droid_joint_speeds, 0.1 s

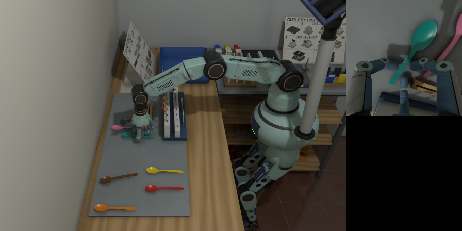R joints -10 65 46 0 62 106, 672 123 866, 2 2 -100, -11 -99 -2, 29, tips 0 -23 133, 19 11 132, -20 11 133. Torso joints 303. Base. Camera 531 1266 1973, -1 -76 -65, -100 0 2

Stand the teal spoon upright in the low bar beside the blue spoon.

[0.06, 0.13, -0.38, 0.19, 0.26, -0.06, 0.80, 0.000, 0.000, 0.000, 0.000, 0.000, 0.000, 0.000, 0.000, 0.000, 0.000, 0.000, 0.000, 0.00]
